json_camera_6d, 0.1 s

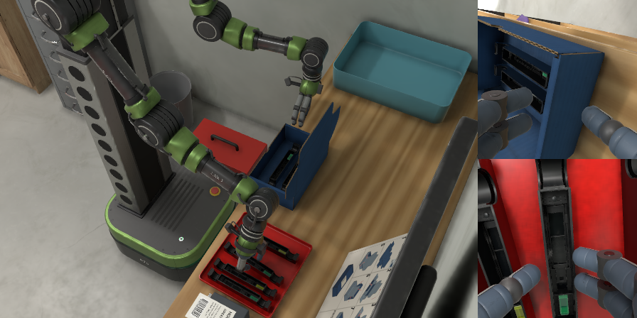R 37 292 1622, 8 56 82, 59 -69 42, 26, tips 0 -22 145, 12 21 147, -12 21 147. L 202 -126 1863, -25 95 20, 32 -11 94, 39, tips 0 29 145, 12 -28 146, -12 -28 147. Base. Camera 1522, -5 -59 -80
{"right": {"position": [0.037, 0.292, 1.622], "rotation": [-0.802, -0.456, 0.386, 0.593, -0.689, 0.417], "gripper": 0.026, "thumb": [0.000, -0.022, 0.145], "index": [0.012, 0.021, 0.147], "middle": [-0.012, 0.021, 0.147]}, "left": {"position": [0.202, -0.126, 1.863], "rotation": [-0.915, -0.297, 0.272, 0.316, -0.113, 0.942], "gripper": 0.039, "thumb": [0.000, 0.029, 0.145], "index": [0.012, -0.028, 0.146], "middle": [-0.012, -0.028, 0.147]}, "base": [0.000, 0.000, 0.000]}

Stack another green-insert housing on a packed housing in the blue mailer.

{"right": {"position": [0.038, 0.297, 1.630], "rotation": [-0.802, -0.456, 0.387, 0.593, -0.689, 0.418], "gripper": 0.026, "thumb": [0.000, -0.023, 0.145], "index": [0.012, 0.021, 0.147], "middle": [-0.012, 0.021, 0.147]}, "left": {"position": [0.202, -0.126, 1.863], "rotation": [-0.915, -0.294, 0.276, 0.319, -0.112, 0.941], "gripper": 0.040, "thumb": [0.000, 0.029, 0.145], "index": [0.012, -0.027, 0.146], "middle": [-0.012, -0.028, 0.147]}, "base": [0.000, 0.000, 0.000]}
